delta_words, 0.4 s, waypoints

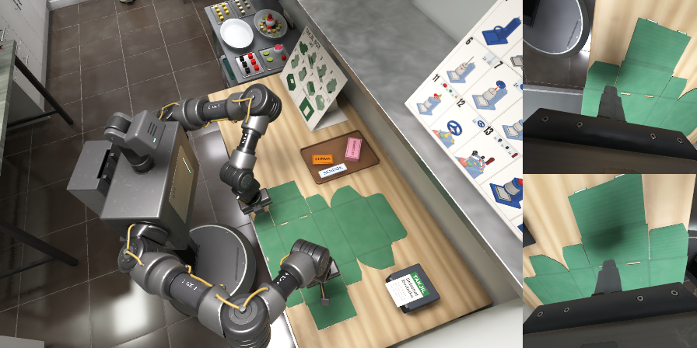R 110 1096 270, 16 98 6, -93 18 -31, 0. L -95 1097 529, 16 98 6, 93 -18 32, 0. Base. Camera 1183, -7 84 54, 100 9 0

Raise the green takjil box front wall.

R down 50 away 1 L left 2 down 49 near 1 open 1
